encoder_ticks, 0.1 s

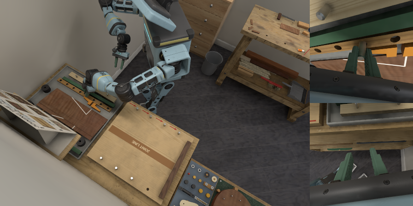R joints 97 28 -106 135 47 -61 -115, 309 8 152, 32 46 -83, 82 -58 0, 36. L joints 86 21 -102 78 -124 67 83, 577 133 50, 42 11 -90, -25 97 0, 15. Torso joints 520. Base. Camera 370 916 1267, -20 -44 -88, -96 26 9
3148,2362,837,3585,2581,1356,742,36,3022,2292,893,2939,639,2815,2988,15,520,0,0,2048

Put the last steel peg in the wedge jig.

3148,2362,837,3586,2581,1355,743,36,3036,2299,900,2956,649,2830,2986,0,520,0,0,2048
